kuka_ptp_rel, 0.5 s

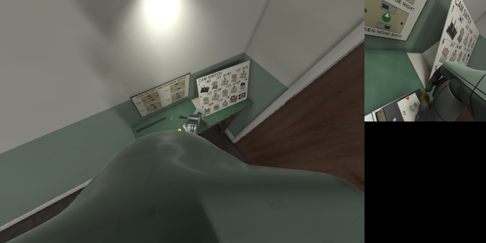R joints 26 -2 96 -11 -56 18, 523 -229 72, 3 -2 -100, 75 -66 3, 13, tips 22 33 128, 23 79 131, 8 53 89, -14 49 80. Torso joints 805. Camera 92 -14 965, 44 -10 -89, -22 -98 0

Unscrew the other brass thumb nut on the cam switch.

PTP_REL {A1 -0.06, A2 0.19, A3 -0.04, A4 0.23, A5 -0.56, A6 -0.51}
GRIP(6.6)
SET_thumb({thumb_x -0.1, thumb_y 5.0, thumb_z 0.0})
SET_index({index_x 1.0, index_y -5.7, index_z 0.0})
